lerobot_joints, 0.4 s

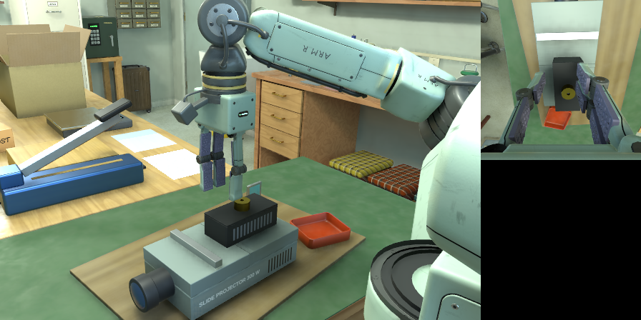R joints 80 114 -61 108 -57 107 -44, 595 -123 192, 0 0 -100, 99 -13 0, 44. Torso joints 585. Base. Camera 173 327 471, 61 -71 -36, -75 -66 2
{"j1.pos": 79.9, "j2.pos": 113.5, "j3.pos": -61.4, "j4.pos": 107.6, "j5.pos": -57.3, "j6.pos": 107.3, "j7.pos": -43.6, "grip.pos": 37, "t1.pos": 585.2, "forward.pos": 0.0, "left.pos": 0.0, "turn_left.pos": 0.0}

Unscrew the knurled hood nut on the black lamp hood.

{"j1.pos": 82.6, "j2.pos": 113.1, "j3.pos": -63.8, "j4.pos": 105.1, "j5.pos": -59.4, "j6.pos": 106.9, "j7.pos": -32.1, "grip.pos": 37, "t1.pos": 584.4, "forward.pos": -0.1, "left.pos": 0.0, "turn_left.pos": 0.0}
